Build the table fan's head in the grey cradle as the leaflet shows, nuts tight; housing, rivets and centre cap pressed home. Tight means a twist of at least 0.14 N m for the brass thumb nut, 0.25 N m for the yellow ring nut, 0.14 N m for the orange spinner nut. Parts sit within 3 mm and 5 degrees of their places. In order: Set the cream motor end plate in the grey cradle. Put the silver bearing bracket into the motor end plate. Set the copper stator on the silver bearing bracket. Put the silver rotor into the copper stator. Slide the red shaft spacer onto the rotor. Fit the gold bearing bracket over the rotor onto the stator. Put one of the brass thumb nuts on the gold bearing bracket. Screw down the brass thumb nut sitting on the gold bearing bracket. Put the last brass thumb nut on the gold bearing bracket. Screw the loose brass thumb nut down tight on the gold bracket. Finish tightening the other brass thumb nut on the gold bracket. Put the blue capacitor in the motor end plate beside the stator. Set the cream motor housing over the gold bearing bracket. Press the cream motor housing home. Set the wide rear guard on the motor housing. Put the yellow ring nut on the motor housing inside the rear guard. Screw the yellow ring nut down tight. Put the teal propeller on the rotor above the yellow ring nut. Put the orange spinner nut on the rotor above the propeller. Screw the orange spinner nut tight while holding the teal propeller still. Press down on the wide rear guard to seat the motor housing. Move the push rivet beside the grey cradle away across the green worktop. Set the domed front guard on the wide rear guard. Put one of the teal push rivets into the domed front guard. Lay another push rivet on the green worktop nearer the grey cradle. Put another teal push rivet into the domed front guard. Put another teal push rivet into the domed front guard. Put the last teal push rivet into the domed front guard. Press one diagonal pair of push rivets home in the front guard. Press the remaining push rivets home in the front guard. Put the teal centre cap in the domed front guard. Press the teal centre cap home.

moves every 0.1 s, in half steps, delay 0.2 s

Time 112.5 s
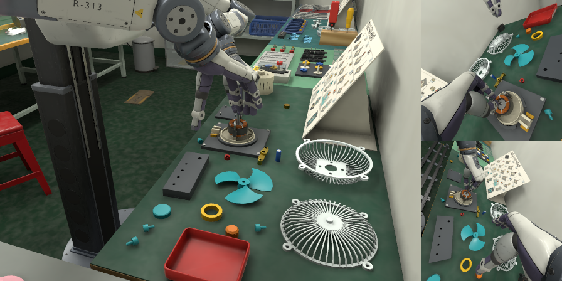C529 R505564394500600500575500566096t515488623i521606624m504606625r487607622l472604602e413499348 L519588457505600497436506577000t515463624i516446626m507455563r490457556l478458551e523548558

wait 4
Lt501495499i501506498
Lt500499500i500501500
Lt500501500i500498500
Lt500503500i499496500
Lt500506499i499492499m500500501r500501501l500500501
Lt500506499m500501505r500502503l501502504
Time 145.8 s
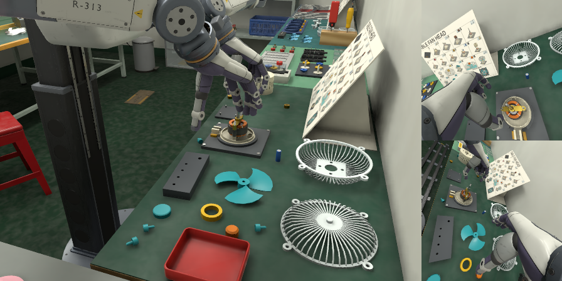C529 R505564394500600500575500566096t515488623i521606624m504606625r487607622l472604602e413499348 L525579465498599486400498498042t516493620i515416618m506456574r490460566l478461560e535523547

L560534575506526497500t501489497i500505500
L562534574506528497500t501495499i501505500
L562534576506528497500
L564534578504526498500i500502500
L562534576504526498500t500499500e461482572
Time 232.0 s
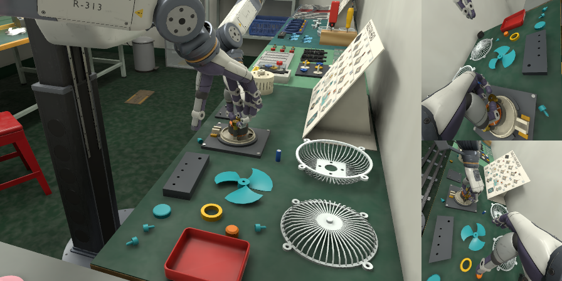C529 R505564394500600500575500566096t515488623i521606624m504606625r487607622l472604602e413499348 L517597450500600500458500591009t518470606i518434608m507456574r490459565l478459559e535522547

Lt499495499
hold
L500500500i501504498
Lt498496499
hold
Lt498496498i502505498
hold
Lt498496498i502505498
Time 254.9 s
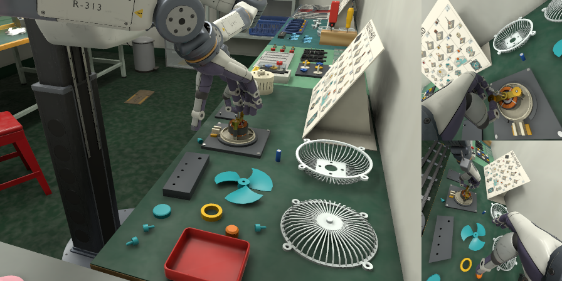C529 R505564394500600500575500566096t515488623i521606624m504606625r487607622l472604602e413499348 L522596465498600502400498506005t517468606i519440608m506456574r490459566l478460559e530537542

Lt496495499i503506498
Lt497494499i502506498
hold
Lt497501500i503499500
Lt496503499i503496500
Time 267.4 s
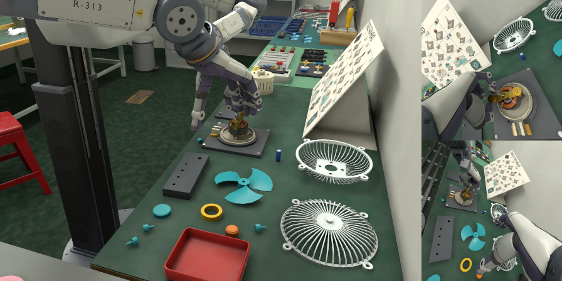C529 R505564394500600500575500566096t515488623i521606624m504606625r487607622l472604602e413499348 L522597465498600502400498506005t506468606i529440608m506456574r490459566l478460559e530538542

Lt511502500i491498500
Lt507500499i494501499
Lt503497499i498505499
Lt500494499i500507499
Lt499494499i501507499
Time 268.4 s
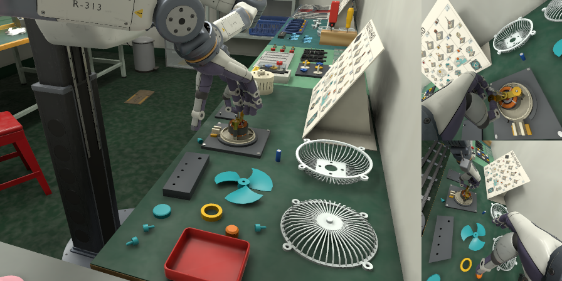C529 R505564394500600500575500566096t515488623i521606624m504606625r487607622l472604602e413499348 L522596465498600502400498506005t518468606i519440608m506456574r490459566l478460559e530538542

Lt495495499i503506498
Lt496495499i503506498
Lt497494499
Lt497499500i502502500
Lt497501500i503499500
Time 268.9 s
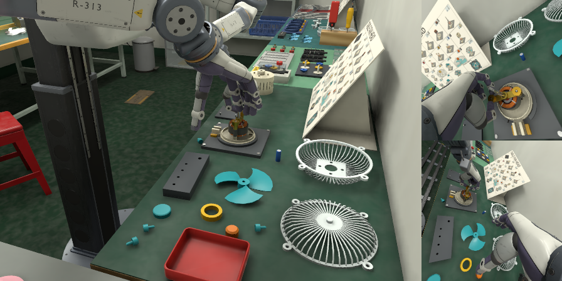C529 R504564394500600500575500566096t515488623i521606624m504606625r487607622l472604602e413499348 L522596465498600502400498506002t511467606i525442608m506456574r490459566l478460559e530537542

Lt496503500i504497500
Lt499503500i502496500
Lt504503500i497495500
Lt509503500i491495500
Lt511502500i489496500
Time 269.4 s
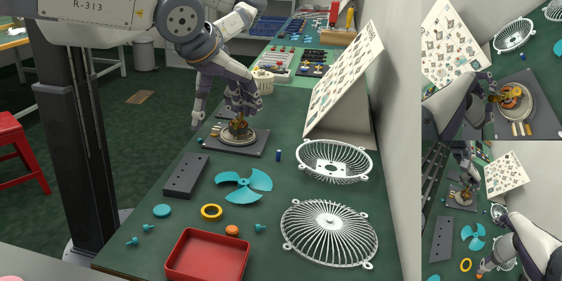C529 R505564394500600500575500566096t515488623i521606624m504606625r487607622l472604602e413499348 L522597465498600502400498506006t507469606i529440608m506456574r490459566l478460559e530538542

Lt508501499i492499499
Lt504498499i497503499
Lt501495499i500507499
Lt500494499i501508499
Lt499495499
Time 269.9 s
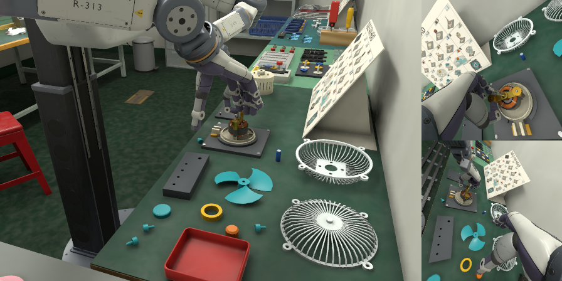C529 R505564394500600500575500566096t515488623i521606624m504606625r487607622l472604602e413499348 L522597465498600502400498506009t519471606i518437607m506456574r490459566l478460559e530538542

Lt498496499i501504499
Lt497496499i502504499
Lt497496498i503504498
Lt496495498i503505498
Lt496495498i503505498
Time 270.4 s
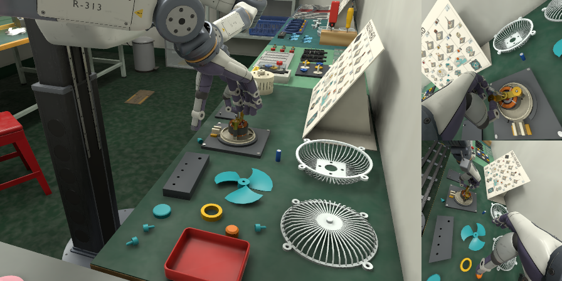C529 R505564394500600500575500566096t515488623i521606624m504606625r487607622l472604602e413499348 L522596465498600502400498506004t517468606i519440608m506456574r490459566l478460559e530538542

Lt496495499i503506498
Lt497495499
Lt498494498i501506498
Lt497500500i503500500
Lt496502500i504497500
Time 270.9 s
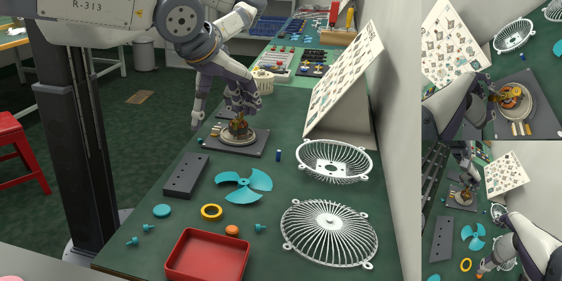C529 R504564394500600500575500566096t515488623i521606624m504606625r487607622l472604602e413499348 L522596465498600502400498506002t511467606i525442608m506456574r490459566l478460559e530537542

Lt497503500i503496500
Lt501503500i499495500
Lt507503500i494495500
Lt511503500i490496500
Lt510502500i491498500
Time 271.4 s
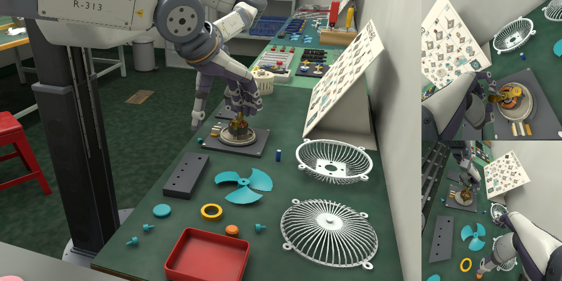C529 R505564394500600500575500566096t515488623i521606624m504606625r487607622l472604602e413499348 L522597465498600502400498506007t508469606i528438608m506456574r490459566l478460559e530538542

Lt506499499i495502499
Lt502496499i498505499
Lt500494499i500508499
Lt499495499i501507499
hold
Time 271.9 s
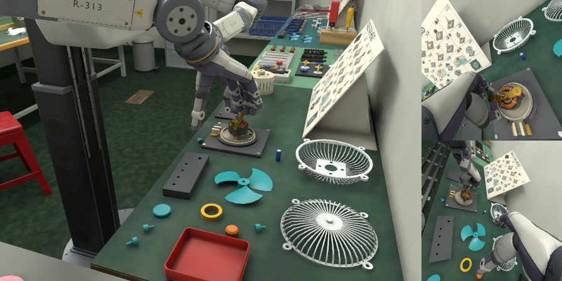C529 R505564394500600500575500566096t515488623i521606624m504606625r487607622l472604602e413499348 L522597465498600502400498506007t519469605i518438607m506456574r490459566l478460559e530538542

Lt498496499
Lt497496499i502504498
Lt496495498i503504498
Lt495495498i504505498
Li504506498
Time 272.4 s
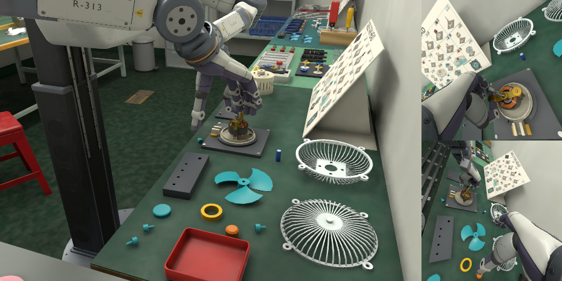C529 R505564394500600500575500566096t515488623i521606624m504606625r487607622l472604602e413499348 L522596465498600502400498506004t517468606i519440608m506456574r490459566l478460559e530538542

Lt496495499
Lt497494499i501506498
Lt497499500i502501500
Lt496502500i503498500
Li503496500
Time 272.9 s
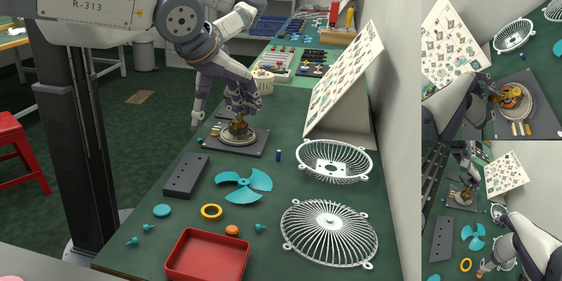C529 R504564394500600500575500566096t515488623i521606624m504606625r487607622l472604602e413499348 L522596465498600502400498506002t510466606i526443608m506456574r490459566l478460559e530538542

Lt500503500i501495500
Lt505503500i496495500
Lt509503500i491496500
Lt511502500i490497500
Lt507500499i493500499
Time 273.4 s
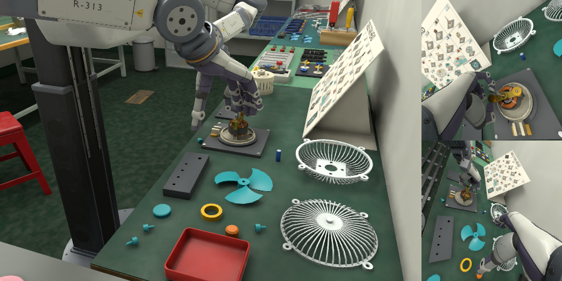C529 R505564394500600500575500566096t515488623i521606624m504606625r487607622l472604602e413499348 L522597465498600502400498506008t510470606i526437608m506456574r490459566l478460559e530538542

Lt504497499i498504499
Lt501495499i500507499
Lt500494499i501508499
Lt499496499
Lt498496499i501504499
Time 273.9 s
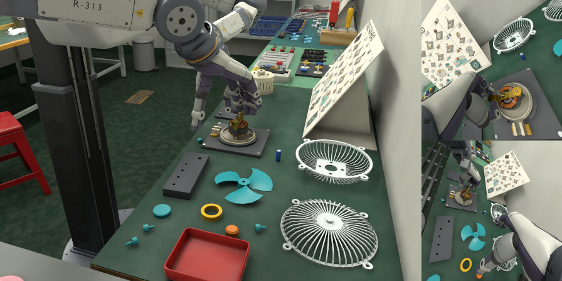C529 R505564394500600500575500566096t515488623i521606624m504606625r487607622l472604602e413499348 L522597465498600502400498506006t519469606i518440607m506456574r490459566l478460559e530538542

Lt497496498i502504498
Lt496496498i503504498
Lt496495498i504505498
Lt495495499
Lt496495499i503506498
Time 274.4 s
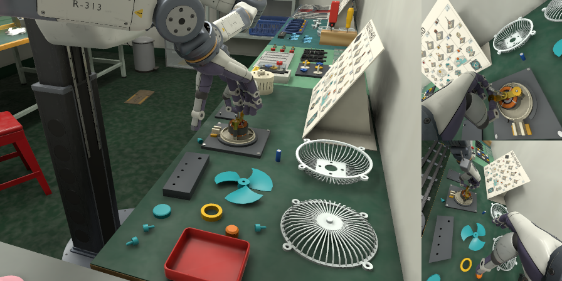C529 R504564394500600500575500566096t515488623i521606624m504606625r487607622l472604602e413499348 L522596465498600502400498506004t516467606i521440608m506456574r490459566l478460559e530538542

Lt497495499
Lt498494498i501506498
Lt497501500i503499500
Lt496502500i504497500
Lt498503500i502495500
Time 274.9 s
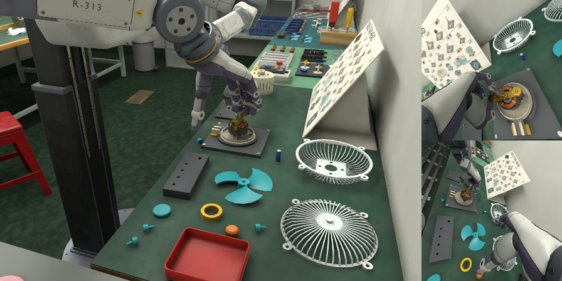C529 R504564394500600500575500566096t515488623i521606624m504606625r487607622l472604602e413499348 L522596465498600502400498506001t510466606i527443607m506456574r490459566l478460559e530538542

Lt502503500i498495500
Lt508503500i492495500
Lt511503500i490496500
Lt509501500i492499500
Lt505499499i496503499
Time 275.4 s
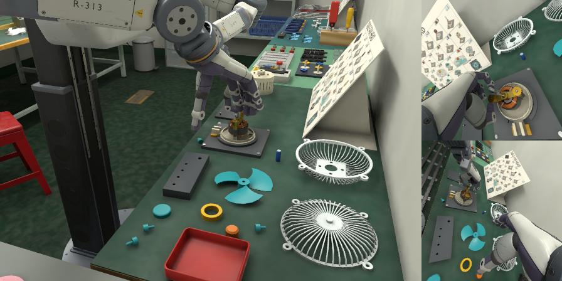C529 R505564394500600500575500566096t515488623i521606624m504606625r487607622l472604602e413499348 L522597465498600502400498506009t512470606i524436608m506456574r490459566l478460559e530538542

Lt502496499i499506499
Lt500494499i500508499
Lt499495499i501506499
Lt498496499
Lt498496499
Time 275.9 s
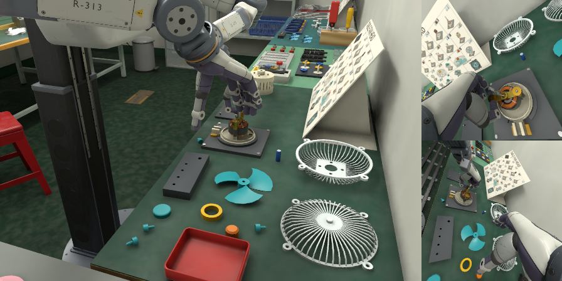C529 R505564394500600500575500566096t515488623i521606624m504606625r487607622l472604602e413499348 L522596465498600502400498506005t519468606i518440607m506456574r490459566l478460559e530538542

Lt497496498i503504498
Lt496496498i504505498
Lt495495498
Li503506498
Lt496495499
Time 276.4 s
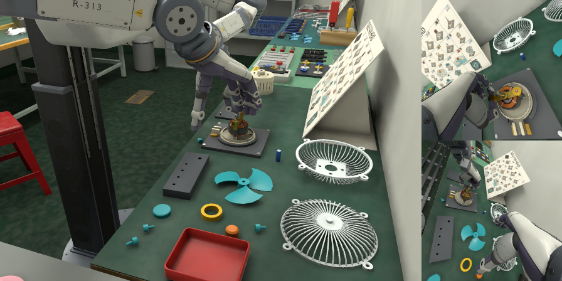C529 R504564394500600500575500566096t515488623i521606624m504606625r487607622l472604602e413499348 L522596465498600502400498506004t515467606i522440608m506456574r490459566l478460559e530538542

Lt497495499i501506498
Lt496500500i502501500
Lt496502500i504498500
Lt497503500i503496500
Lt501503500i500495500
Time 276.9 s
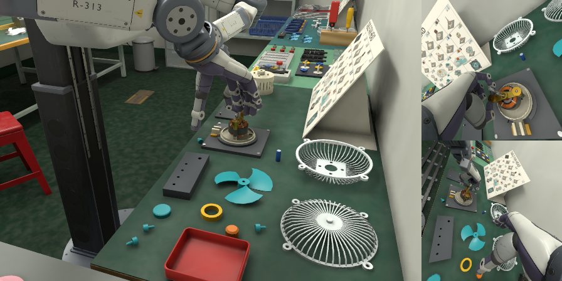C529 R504564394500600500575500566096t515488623i521606624m504606625r487607622l472604602e413499348 L522596465498600502400498506002t509466606i527443607m506456574r490459566l478460559e530538542

Lt506503500i494495500
Lt510503500i490496500
Lt510502500i490497500
Lt507500499i495501499
Lt503497499i498505499
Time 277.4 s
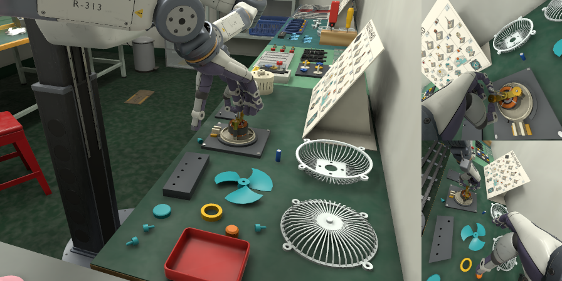C529 R505564394500600500575500566096t515488623i521606624m504606625r487607622l472604602e413499348 L522597465498600502400498506010t514471606i521436608m506456574r490459566l478460559e530538542

Lt501494499i501508499
Lt499494499i501507499
hold
Lt498496499
Lt497496499i502504498
